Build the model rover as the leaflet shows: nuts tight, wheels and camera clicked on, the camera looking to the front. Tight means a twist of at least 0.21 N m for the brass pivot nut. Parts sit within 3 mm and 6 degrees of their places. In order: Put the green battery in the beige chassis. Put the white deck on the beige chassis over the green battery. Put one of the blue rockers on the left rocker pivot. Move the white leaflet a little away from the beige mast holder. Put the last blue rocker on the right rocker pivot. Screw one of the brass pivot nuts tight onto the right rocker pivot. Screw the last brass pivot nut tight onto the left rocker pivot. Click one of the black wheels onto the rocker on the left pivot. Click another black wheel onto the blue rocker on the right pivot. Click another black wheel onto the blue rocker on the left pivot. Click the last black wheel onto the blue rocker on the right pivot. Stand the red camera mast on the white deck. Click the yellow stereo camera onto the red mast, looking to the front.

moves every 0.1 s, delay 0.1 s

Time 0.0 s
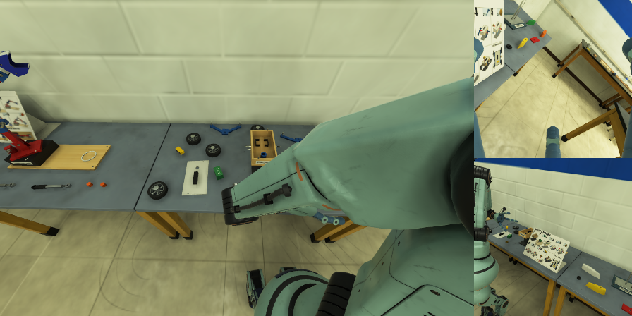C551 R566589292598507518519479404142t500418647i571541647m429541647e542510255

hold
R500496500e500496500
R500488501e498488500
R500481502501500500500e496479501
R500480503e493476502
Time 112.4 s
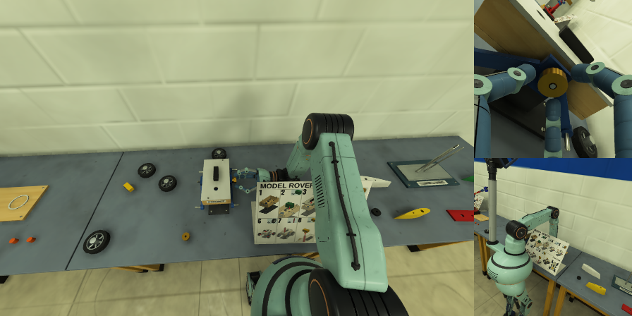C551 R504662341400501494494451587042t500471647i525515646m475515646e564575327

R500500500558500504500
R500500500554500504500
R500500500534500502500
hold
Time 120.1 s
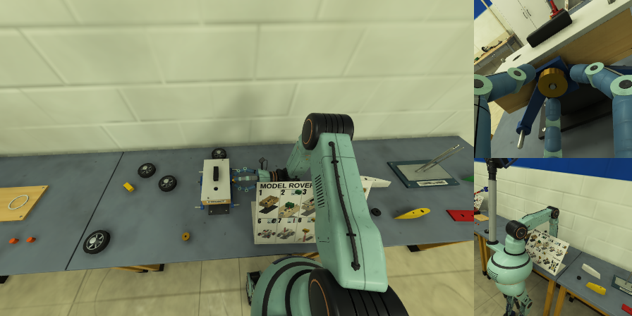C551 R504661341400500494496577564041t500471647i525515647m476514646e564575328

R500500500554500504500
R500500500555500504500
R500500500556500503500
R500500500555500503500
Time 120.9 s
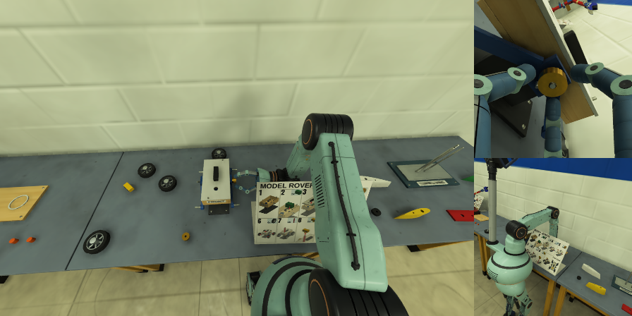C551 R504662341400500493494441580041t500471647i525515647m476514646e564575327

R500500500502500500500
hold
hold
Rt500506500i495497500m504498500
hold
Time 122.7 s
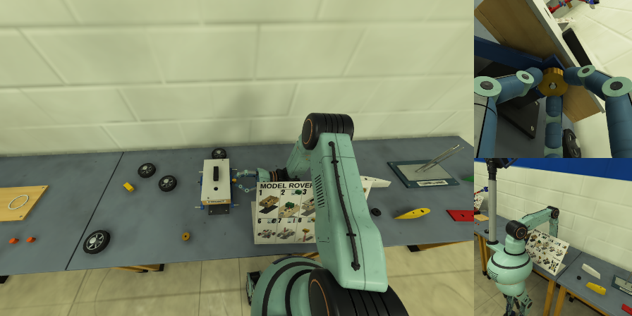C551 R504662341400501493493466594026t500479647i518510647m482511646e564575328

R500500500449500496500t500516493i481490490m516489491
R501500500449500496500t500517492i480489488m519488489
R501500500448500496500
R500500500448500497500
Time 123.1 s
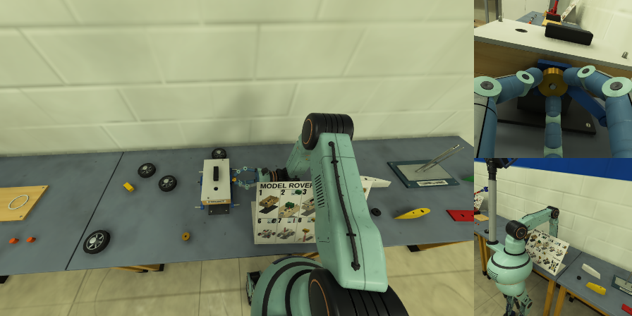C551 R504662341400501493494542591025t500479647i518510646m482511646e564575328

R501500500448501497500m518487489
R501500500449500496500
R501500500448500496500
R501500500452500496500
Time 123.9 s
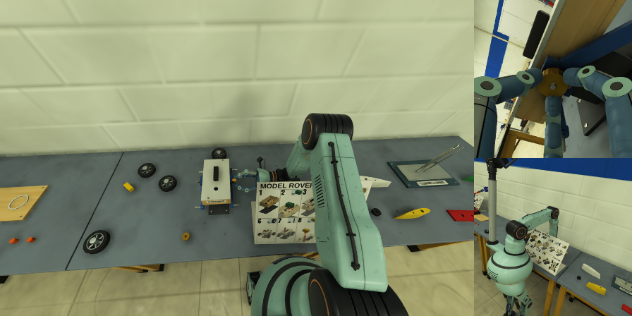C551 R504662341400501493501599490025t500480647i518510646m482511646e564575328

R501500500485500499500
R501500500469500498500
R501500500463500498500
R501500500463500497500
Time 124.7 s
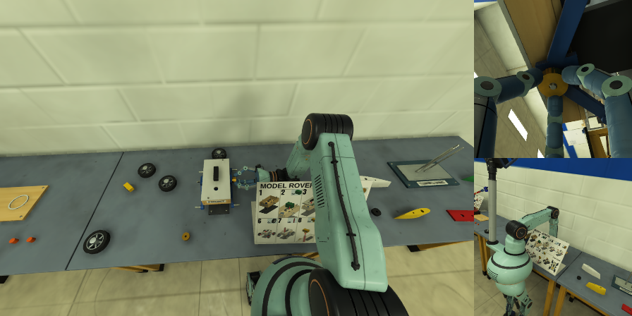C551 R504662341400500493506564423025t500480647i519508646m484513646e564575328

R501500500
Ri477495488m514482489
R501500500498500500500
R501500500488500499500i477495489m514481489
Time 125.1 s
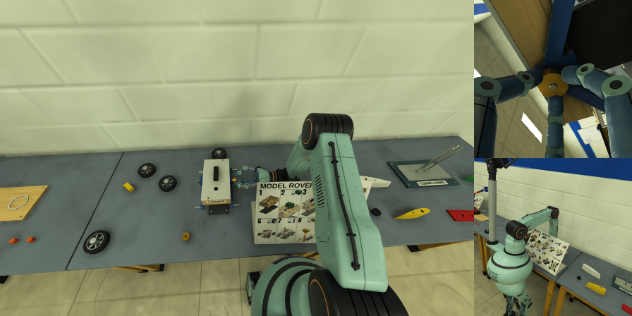C551 R504662341400501493506558419025t500480646i519508646m484513646e564575328

R501500500477500499500
R501500500471500498500
R501500500472500498500i476496488m514481489
R501500500482500499500
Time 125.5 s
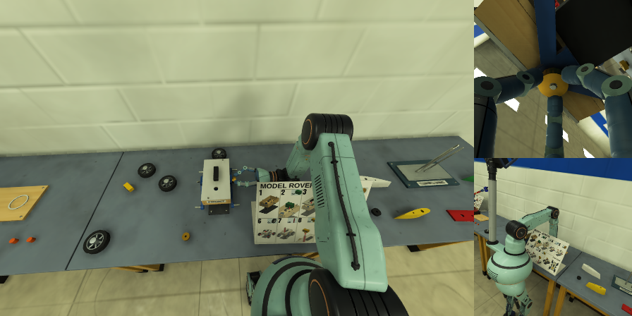C551 R504662341400500493507528404025t500480646i519507646m483512646e564575328

Ri475498488m513480489
hold
Ri474499488m513479488
Rt500512495i481496492m513487492
Rt500504498i493500498m504494498
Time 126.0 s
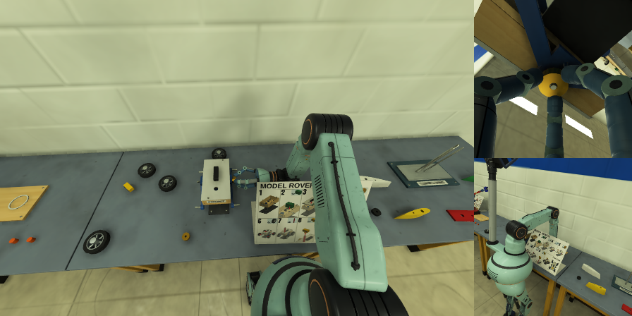C551 R504662341400500493507519402025t500480647i519507646m483513646e564575328

R502500500t500499500i501500500m499500500
R503500500t500497500i503502500m497501500
Rt500495500i504503500m496502500
Rt500490500i508507500m490504500
Ri506507500m492502500
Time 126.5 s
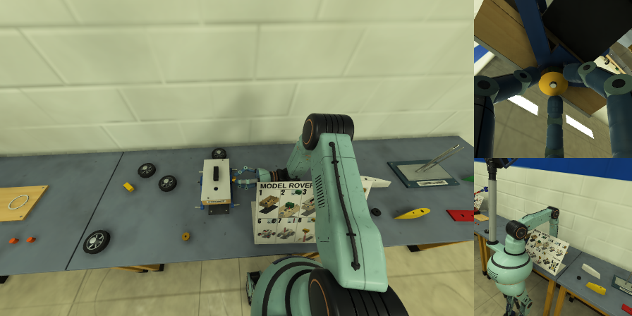C551 R504662341400500493507519402032t500476647i522508646m481514646e564575328

Rt500495500
Ri501503500
R503500500
R514500501
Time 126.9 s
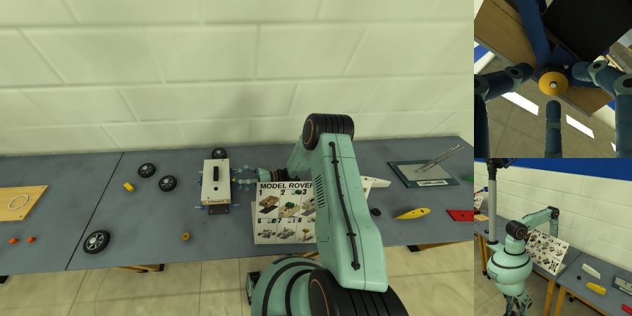C551 R504662341400500493507518402047t500468647i528515646m473516646e564575328

R526499502501499499500
R530495501507496495500
R527490500515491491500
R514486498521487488500
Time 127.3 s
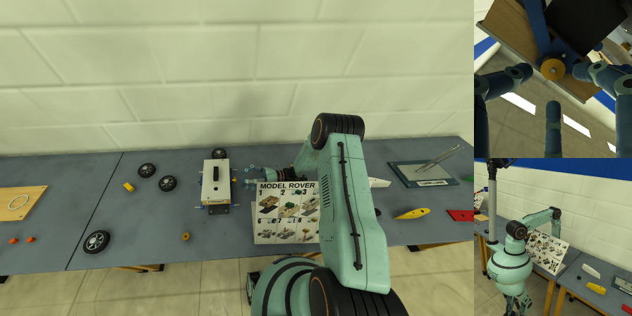C551 R515660341401505489512525404048t500468647i528516646m473516646e572570325

R501485495524485486500
R494485494526483486500
R493485495527482488500
R493486495526482489500
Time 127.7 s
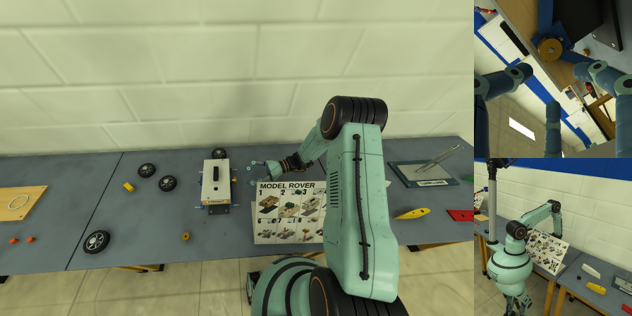C551 R516655339407528476536549421048t500468647i528516646m473516646e568557320

R492486495526482490500
R491487495526481491500
R490487495526480491500
R490487495526478492500
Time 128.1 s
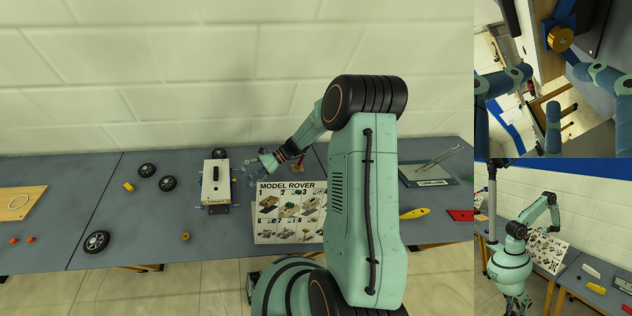C551 R514650337421552468561567457048t500468647i528516646m473516646e560542312

R489488494524477494500
R488490494523476495500
R486490493522476496500
R484491492521474497500
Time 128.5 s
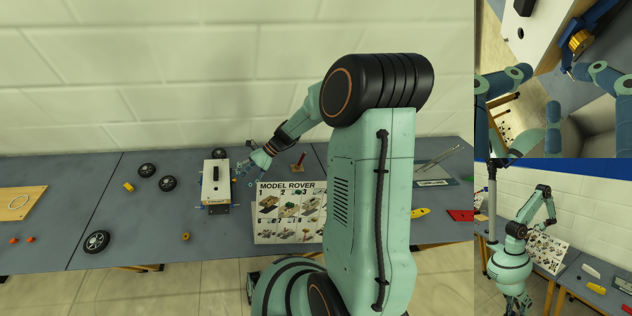C551 R509646335438572467574567507048t500468647i528516646m473516646e551531302

R483492491520473497500
R481494490518473498500
R479494489517472499500
R478495489517471500500
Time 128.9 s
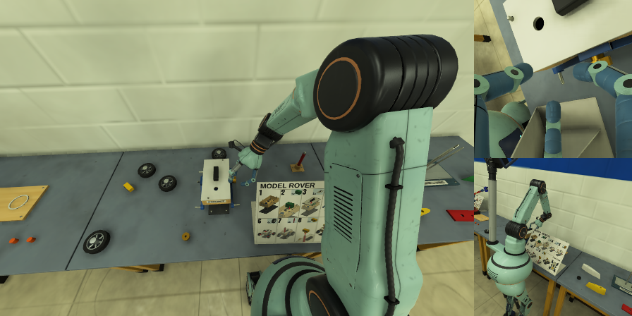C551 R502643331454583469564555554048t500468647i528516646m473516646e544525293

R477495490516471501500
R476494489515470501500
R475494489515470501500
R473494489514470502500
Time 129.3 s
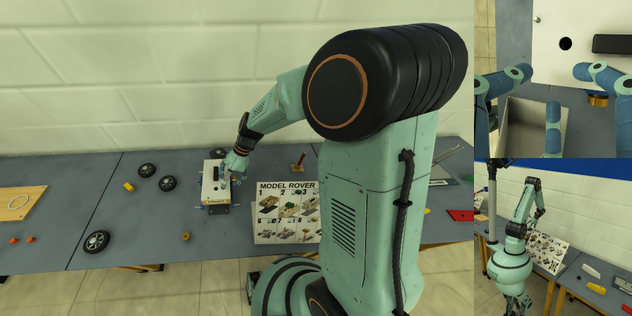C551 R491640326468591474526535590048t500468647i528516646m473516646e536521284

R472494489513470502500
R472495489514470502500
R471497488513469501500
R471500486512469501500
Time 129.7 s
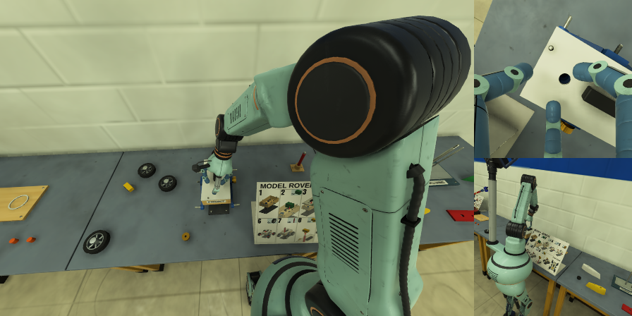C551 R481638322476595480487518598048t500468647i528516646m473516646e532520280

R471503484512469501500
R471508481511468500500
R472512480510469499500
R473517478509468498500
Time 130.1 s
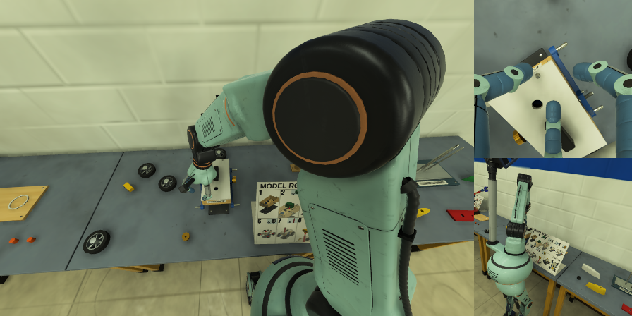C551 R467641314485598488438500578048t500468647i528516646m473516646e522521276

R474521475508468498500
R475527472507468498500
R477531470507468497500
R480535470506469497500
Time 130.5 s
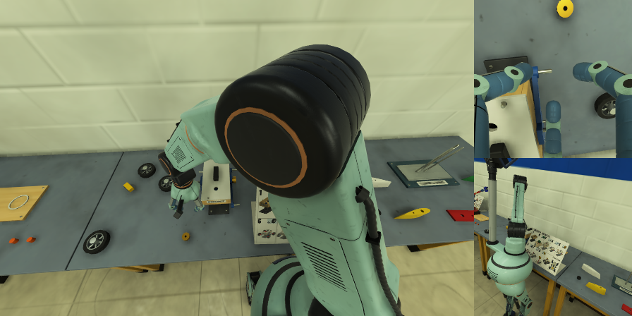C551 R457649305492599493411496545048t500468647i528516646m473516646e513524274

R483537471505472497500
R487536475504477497500
R491533480502482498500
R496529487501489499500
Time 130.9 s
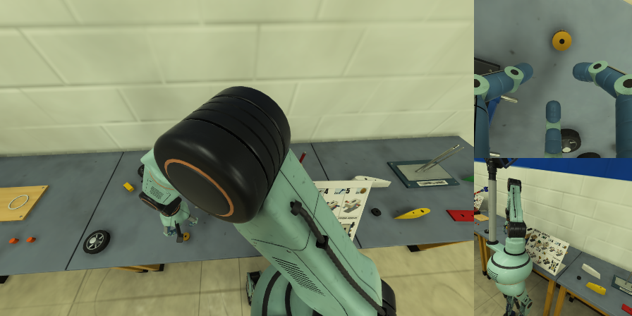C551 R450664293499600499400499505048t500468647i528516646m473516646e500532271

R499522494501495500500
R500512497
R500504499
hold
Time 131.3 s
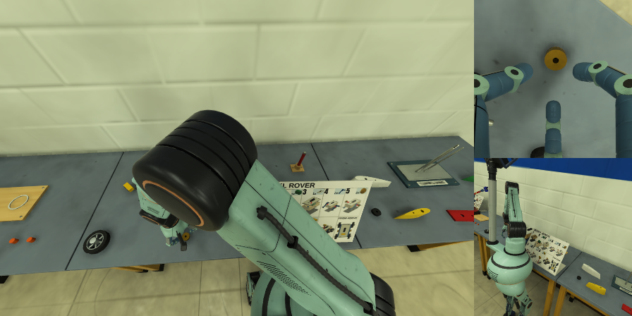C551 R449674289500600500400500493048t500468647i528516646m473516646e494538271

hold
R499510498500499500500
R499520497
R498523498
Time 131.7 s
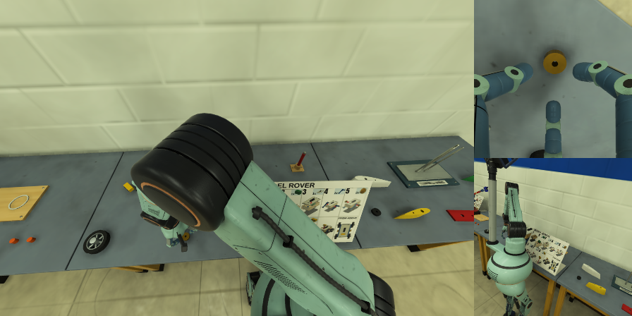C551 R449677288500600500400500493048t500468647i528516646m473516646e493539272

R499521499
R500517499500500500500
R500513500
R500511500
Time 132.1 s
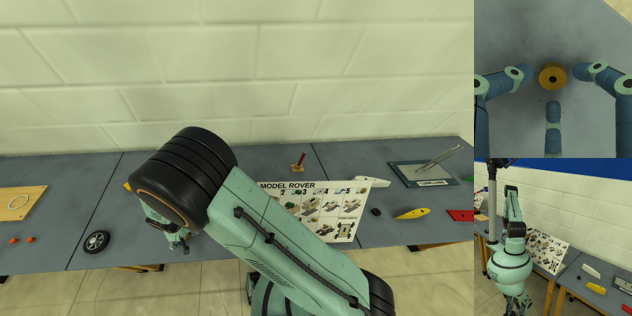C551 R449686288500600500400500492048t500468647i528516646m473516646e488545273

R500508500
R500504500
hold
R500500500
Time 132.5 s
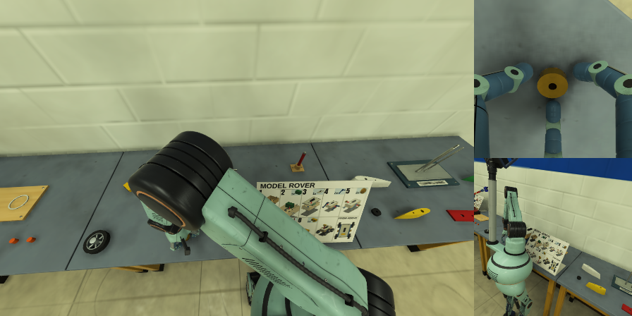C551 R448688288500600500400500493048t500468647i528516646m473516646e486547274

hold
Rt500506500i496498500m503498500
hold
Rt500506500i496498500m503498500
Rt500506500i496498500m503498500
Rt500506500i496498500m503498500
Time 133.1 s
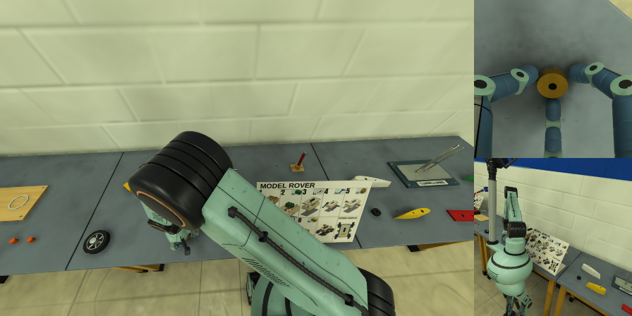C551 R448688288500600500400500492037t500475647i524513646m476514646e486547274

Rt500506500i496498500m503498500
Rt500506499i496498500m503498500
Rt500506499i496497500m503498500
Rt500501500i500499500m504498500
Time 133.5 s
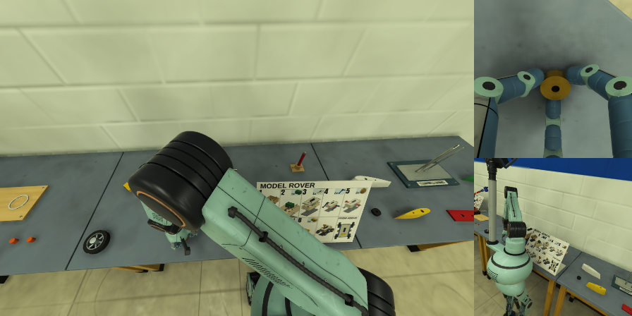C551 R448688288500600500400500492029t500481647i520512647m479513646e486547274

Rt500504498i494496497m505497498
Rt500509496i488493494m511493495
Rt500510495i487493494
Rm510494495
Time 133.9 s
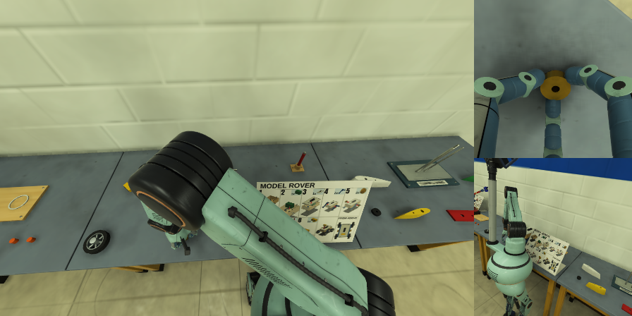C551 R448688288500600500400500492026t500482646i519511646m480511646e486547274

Rt500509496i489493495
Rm511495495
hold
hold
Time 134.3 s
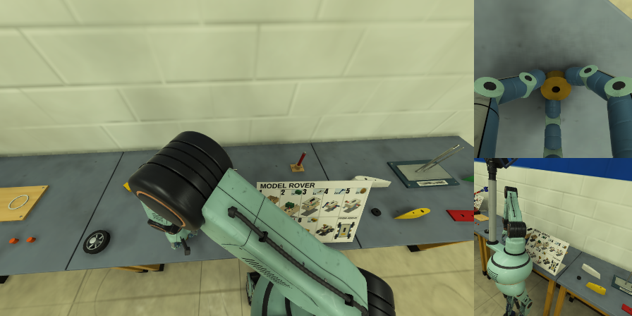C551 R448688288500600500400500492026t500482646i519511646m480512646e486547274

R500495500
R501488500
R501482500
R500479500
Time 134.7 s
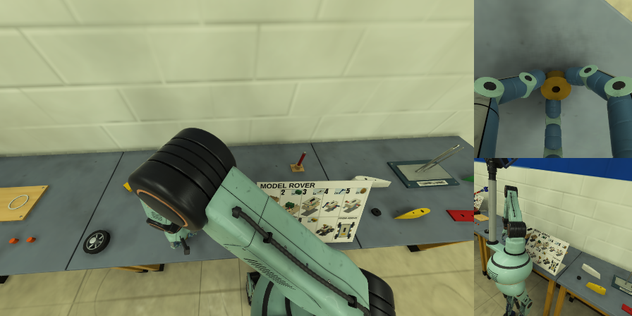C551 R449684288500600500400500492026t500482646i519511646m480512646e489544273

R500478500
R500480500
R500488500
hold
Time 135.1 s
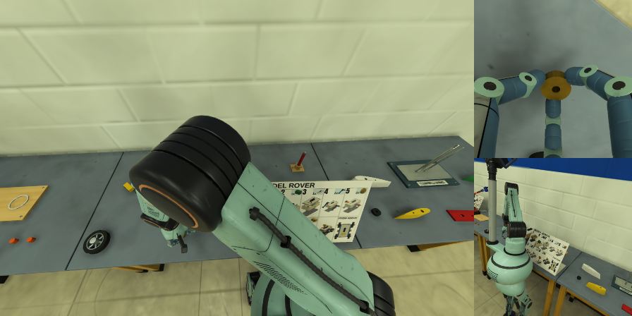C551 R449676288500600500400500493026t500482646i519511646m480512646e492539271

hold
hold
hold
R503488501499498498500
R508479502499494496500
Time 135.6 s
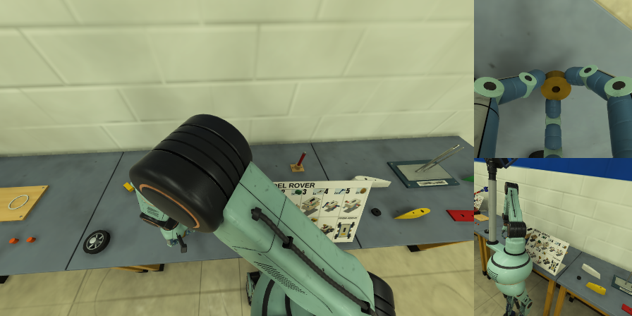C551 R449676288500600500400500492026t500482646i519511646m480512646e493539271

R515488507499488493500
R521503512498482489500i487493494m511494494
R520508515498480489500t500510496i486492493m513493494
R517507515498483491500t500511495i484491492m515492493
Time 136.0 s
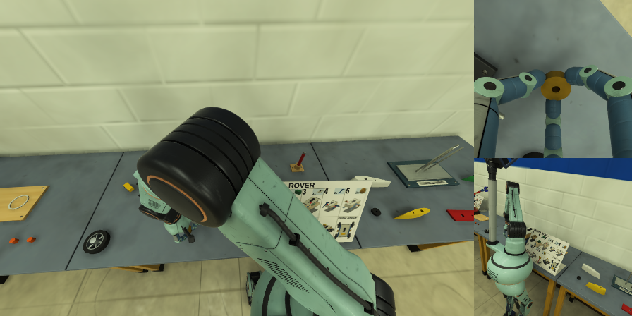C551 R456672291512599499405511472026t500482646i519511646m480512646e495537272

R514504513498486492500t500512495m515492493
R510501510499490494500
R506500505499494497500t500510496i486492493m513493494
R502500501500498499500t500507497i488493495m510495496
